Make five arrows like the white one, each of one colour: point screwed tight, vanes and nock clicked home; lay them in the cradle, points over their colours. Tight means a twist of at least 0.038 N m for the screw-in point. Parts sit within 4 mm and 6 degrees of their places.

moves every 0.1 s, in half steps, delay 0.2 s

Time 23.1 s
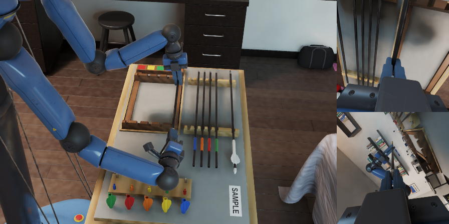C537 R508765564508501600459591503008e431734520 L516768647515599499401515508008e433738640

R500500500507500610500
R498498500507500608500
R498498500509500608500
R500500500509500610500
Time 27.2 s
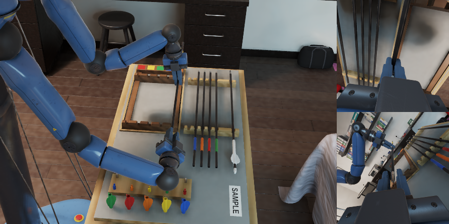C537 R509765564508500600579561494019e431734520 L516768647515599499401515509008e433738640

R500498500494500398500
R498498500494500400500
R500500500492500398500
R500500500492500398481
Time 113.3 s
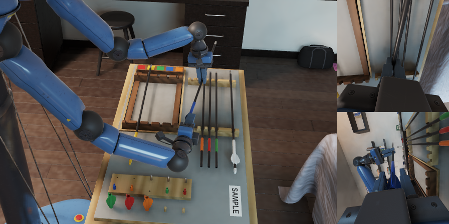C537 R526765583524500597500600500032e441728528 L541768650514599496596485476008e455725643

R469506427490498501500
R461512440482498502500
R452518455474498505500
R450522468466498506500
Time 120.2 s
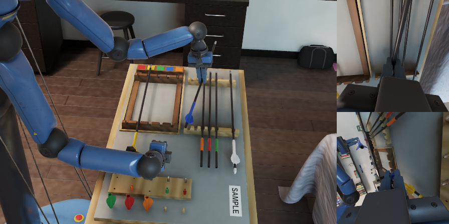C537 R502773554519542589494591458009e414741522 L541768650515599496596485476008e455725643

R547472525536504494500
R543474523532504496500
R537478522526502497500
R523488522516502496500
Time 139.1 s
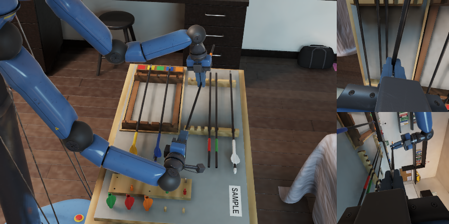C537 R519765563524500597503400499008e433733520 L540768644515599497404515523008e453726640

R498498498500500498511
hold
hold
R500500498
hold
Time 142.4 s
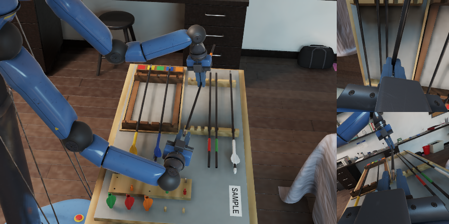C537 R519765563524500597597506476019e433733520 L540768644515599497404515524008e453726640

R500498500476500396500
R500500502477500404500
R500500500485500439500
R498500500496500486500
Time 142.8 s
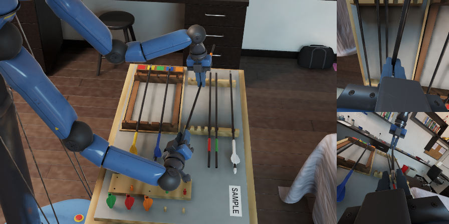C537 R519765563524500597570431483019e433733520 L540768644515599497404515524008e453726640

R498500500511500541500
R500500500520500584500
R500498500524500604500
R500498500524500606500
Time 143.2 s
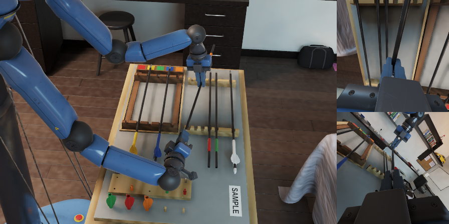C537 R519765563524500597560422485008e433733520 L540768644515599497404515524008e453726640

R500500500524500606500
R500500500524500606500
R498500500524500606500
R498500500524500606500
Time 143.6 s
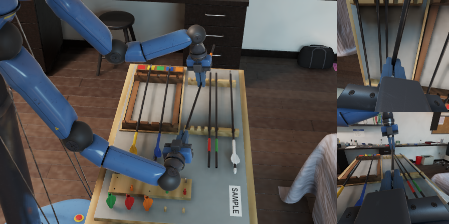C537 R519765563524500597597492476008e433733520 L540768644515599497404515524008e453726640

R500498500524500606500
R500498500524500606500
R500500500524500606500
R500500500527500608500
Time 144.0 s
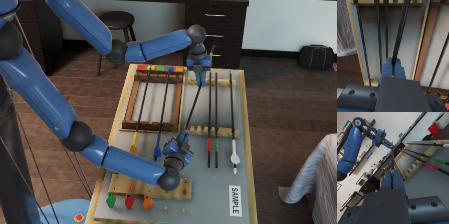C537 R519765563524500597571569483008e433733520 L540768644515599497404515524008e453726640

R500498500526500606500
R500498500524500606500
R500500500524500606500
R498500500524500606500
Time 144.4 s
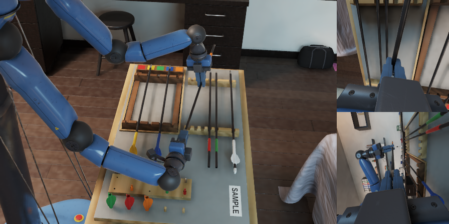C537 R519765563524500597508600498008e433733520 L540768644515599497404515524008e453726640

R498500500524500606500
R500500500527500608500
R500498500527500608500
R500498500524500606500
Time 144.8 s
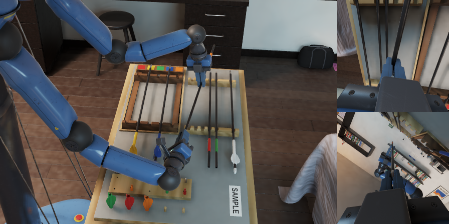C537 R519765563524500597427566518008e433733520 L540768644515599497404515524008e453726640

R500500500524500606500
R500500500524500606500
R498498500524500606500
R498498500524500606500
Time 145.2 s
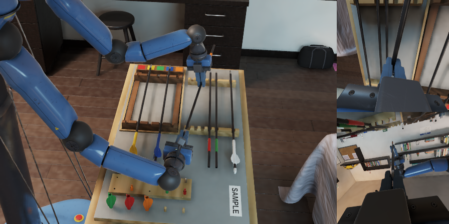C537 R519765563524500597404488524008e433733520 L540768644515599497404515524008e453726640

R500500500524500606500
R500500500524500606500
R500500500525500608500
R500500500524500600511
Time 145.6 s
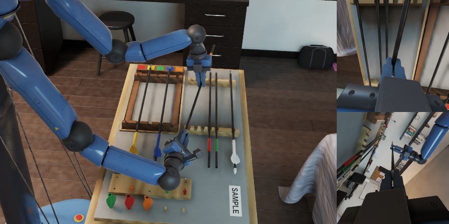C537 R519765563524500597444418514008e433733520 L540768644515599497404515524008e453726640

R500498500515500561500
R498498500504500520500
L500498500500502500500
R500500500500500500500
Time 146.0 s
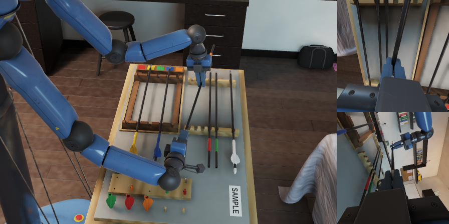C537 R519765564524500597505400498008e434733520 L540768644515599497404515523008e453726640

hold
hold
hold
R498500500489500455500
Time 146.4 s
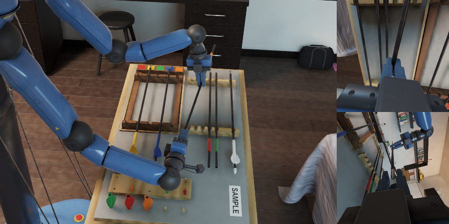C537 R519765563524500597508400498019e434733520 L540768644515599497404515524008e453726640

R498500500479500410500
R500500500476500396500
R500498500476500394500
R500498500475500392500
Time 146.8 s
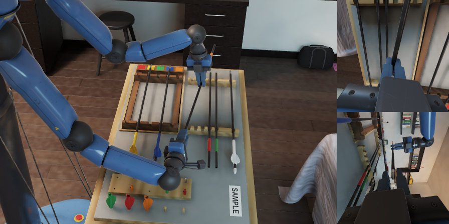C537 R519765564524500597485401504019e433733520 L540768644515599497404515524008e453726640

R498500500476500394500
R498500500476500394500
R500500500476500394500
R500498500475500392500
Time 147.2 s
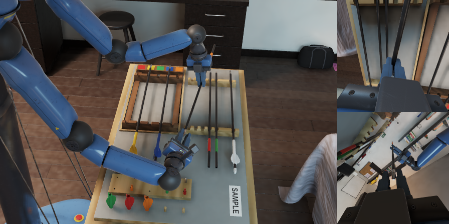C537 R519765564524500597414454521019e433733520 L540768644515599497404515524008e453726640

R500498500475500392500
R500500500476500394500
R500500500476500394500
R498500500476500394500
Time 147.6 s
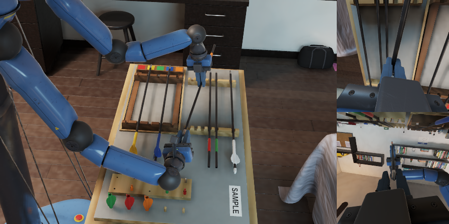C537 R519765564524500597409535522019e433733520 L540768644515599497404515524008e453726640

R498498500476500394500
R500498500476500394500
R500500500476500394500
R500500500476500394500
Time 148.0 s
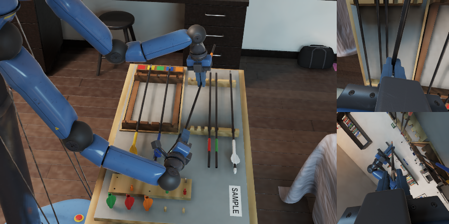C537 R519765564524500597455589511019e433733520 L540768644515599497404515524008e453726640

R500500500476500394500
R500498500476500394500
R498498500476500394500
R498500500476500394500
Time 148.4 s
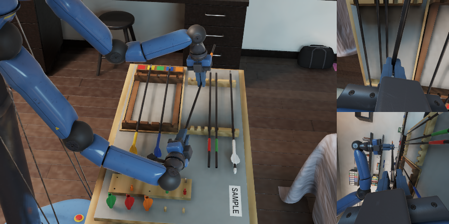C537 R519765564524500597543590490019e434733520 L540768644515599497404515524008e453726640

R498500500476502394500
R500498500476502394500
R500500500475500392500
R500500500475500392500
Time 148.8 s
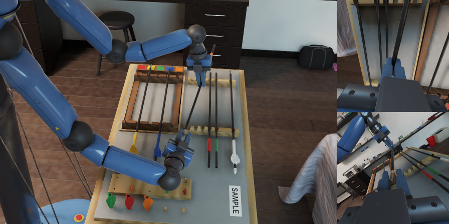C537 R519765564524500597590538478019e433733520 L540768644515599497404515524008e453726640

R500500500476500394481
R500500500474502394500
R500498500476502402500
R498498500487500439500
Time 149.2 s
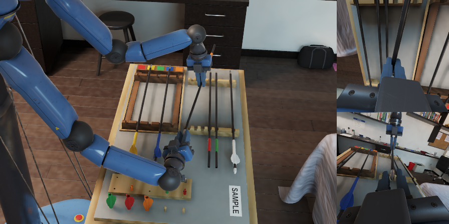C537 R519765564524499597587456478019e434732520 L540768644515599497404515524008e453726640

R500498500496500486500
R500500500509500541500
R500500500520500584500
R500500500524500604500
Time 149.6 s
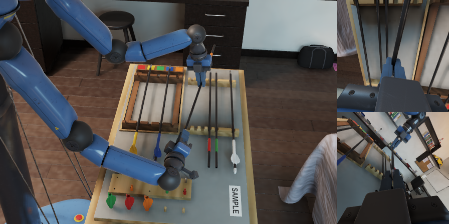C537 R519765564524500597551415487008e433733520 L540768644515599497404515524008e453726640

R500500500524500606500
R498500500524500606500
R498498500524500606500
R500498500524498606500
